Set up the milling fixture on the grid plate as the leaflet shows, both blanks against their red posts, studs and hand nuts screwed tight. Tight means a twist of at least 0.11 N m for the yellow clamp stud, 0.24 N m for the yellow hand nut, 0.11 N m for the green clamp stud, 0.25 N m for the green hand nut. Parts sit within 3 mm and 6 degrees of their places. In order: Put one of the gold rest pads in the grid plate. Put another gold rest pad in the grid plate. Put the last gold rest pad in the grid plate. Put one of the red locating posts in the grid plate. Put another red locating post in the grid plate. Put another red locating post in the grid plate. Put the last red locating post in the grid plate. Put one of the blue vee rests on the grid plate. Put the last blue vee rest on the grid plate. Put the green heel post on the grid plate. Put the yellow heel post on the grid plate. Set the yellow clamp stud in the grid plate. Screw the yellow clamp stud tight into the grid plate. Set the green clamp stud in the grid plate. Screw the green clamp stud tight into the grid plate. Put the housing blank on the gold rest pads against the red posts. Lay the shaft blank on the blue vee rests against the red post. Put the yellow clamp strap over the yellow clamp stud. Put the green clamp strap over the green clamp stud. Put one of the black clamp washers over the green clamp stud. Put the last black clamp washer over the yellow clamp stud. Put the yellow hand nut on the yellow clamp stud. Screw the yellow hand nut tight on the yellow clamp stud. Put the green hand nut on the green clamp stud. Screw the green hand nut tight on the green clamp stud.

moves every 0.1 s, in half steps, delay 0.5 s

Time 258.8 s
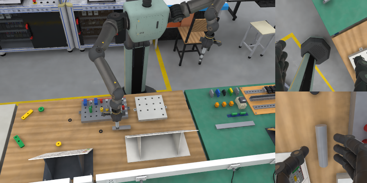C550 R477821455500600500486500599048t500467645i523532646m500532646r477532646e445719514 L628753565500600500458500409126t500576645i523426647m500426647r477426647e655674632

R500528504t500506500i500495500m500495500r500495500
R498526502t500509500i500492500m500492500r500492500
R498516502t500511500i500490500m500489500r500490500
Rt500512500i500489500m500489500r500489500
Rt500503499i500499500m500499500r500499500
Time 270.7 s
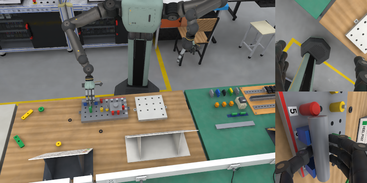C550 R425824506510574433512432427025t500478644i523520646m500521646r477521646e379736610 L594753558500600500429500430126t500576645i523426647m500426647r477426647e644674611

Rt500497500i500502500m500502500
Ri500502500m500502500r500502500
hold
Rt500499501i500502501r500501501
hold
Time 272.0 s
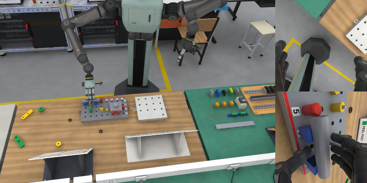C550 R425822508510574433512433427037t500472645i523527647m500526646r477527647e378736612 L594754557500600500429500430126t500576645i523426647m500426647r477426647e644674611

R500488506540466519500t500499500m500501500r500502500
R498494508546460523500t500499500i500501500
R500494508548460523500t500498500i500501500m500501500r500502500e554478403
R500496510548460523500i500501500e566472397
R500498510546462521500i500501500m500502500e576476400
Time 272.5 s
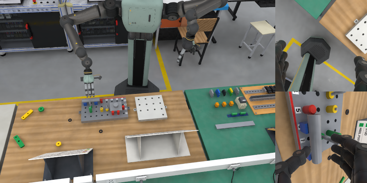C550 R425812511511580441520440423039t500471645i523527647m500528647r477527647e376730614 L594753558500600500429500430126t500576645i523426647m500426647r477426647e644674611

R502502510538470517500i500501500r500501500e574478412
R502506508526478513500e561480437
R498504506514488510500e539488463
hold
hold
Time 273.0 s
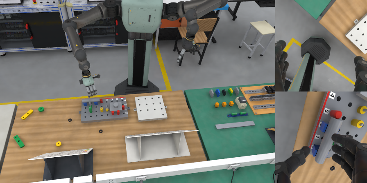C550 R424811514507598483558482421042t500469645i523529647m500529647r477529647e387725593 L594754557500600500429500430126t500576645i523426647m500426647r477426647e644674611

hold
hold
hold
R500500502
hold
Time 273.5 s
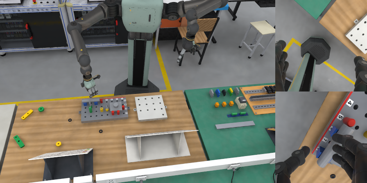C550 R423812515500600500569500428044t500469645i523529647m500530647r477530647e398720580 L595754558500600500429500430126t500576645i523426647m500426647r477426647e644674611

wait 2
B501498500
B502493501
B504485503
B506478504
B509471505
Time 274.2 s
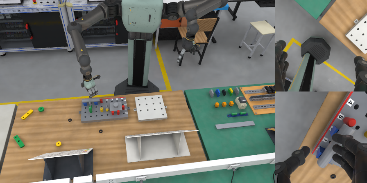C550 R423812515500600500569500428044t500469645i523529647m500530647r477530647e399721580 L594753558500600500429500430126t500576645i523426647m500426647r477426647e644674611

B511465506
B513458508
B514452509
B516447509
B517444510
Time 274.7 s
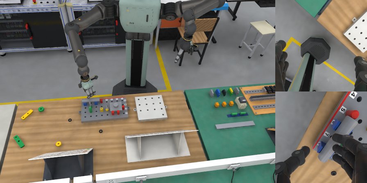C550 R418812513499600500570501428044t500469645i523529647m500530647r477530647e393721578 L589754557499600500430500429126t500576645i523426647m500426647r477426647e638674611

B518439511
B519436511
B520434511
B521434512
B521433512
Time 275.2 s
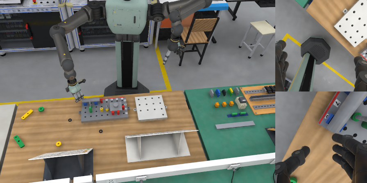C550 R397812503499600500572500430044t500469645i523529647m500530647r477530647e372721568 L566754552500600500432500427126t500576645i523426647m500426647r477426647e616674608

B520432512
B520433512
B520435512
B519438511
B518441510
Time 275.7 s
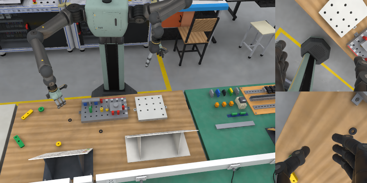C550 R368812487500600500575500434044t500469645i523529647m500530647r477530647e341721552 L534753544500600500435500424126t500576645i523426647m500426647r477426647e583674602

B517444510
B515450509
B513455508
B511461507
B510467506
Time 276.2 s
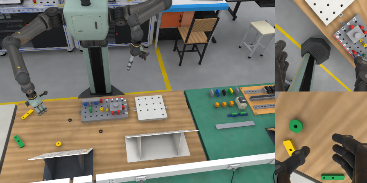C550 R339812471500600500578500437044t500469645i523529647m500530647r477530647e310721534 L504753535500600500438500421126t500576645i523426647m500426647r477426647e549674595

B508475505
B506481503
B504488502
hold
hold
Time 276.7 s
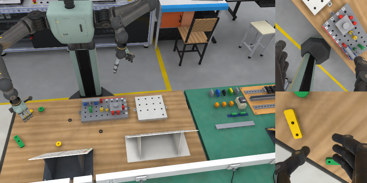C550 R320812459500600500580500439044t500469645i523529647m500530647r477530647e287720520 L482753528500600500441500419126t500576645i523426647m500426647r477426647e525674589

hold
R500492506500484500500e504484496
R496488508500466500500e502464498
R494490512500446500500e498456498
R494498518500434500500e496464502
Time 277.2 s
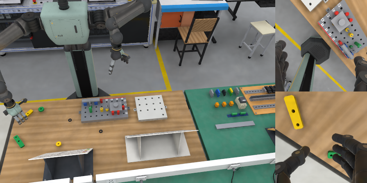C550 R314813455500600500580500440044t500469645i523529647m500530647r477530647e280720515 L476753525500600500442500419126t500576645i523426647m500426647r477426647e516674587

R496502520500430500500e498476502
R496504520500428500500e494486504
R496504520500428500500e494492504
R494504520500428500500e490500506
R494502518500430500500
